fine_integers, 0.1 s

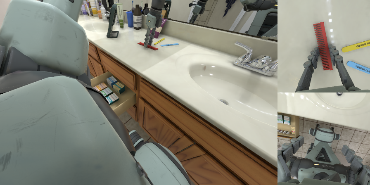R 328 45 1092, 0 0 -100, 0 -100 0, 116. L 614 519 837, -2 21 -98, 100 9 0, 33. Head 48 49. Camera 119 58 1091, 44 49 -75, 75 -66 0
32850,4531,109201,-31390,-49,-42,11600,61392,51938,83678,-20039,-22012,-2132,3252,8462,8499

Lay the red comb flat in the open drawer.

32933,4591,109180,-31399,-49,-26,11600,60490,52246,85678,-20089,-21976,-2137,2769,8467,8506
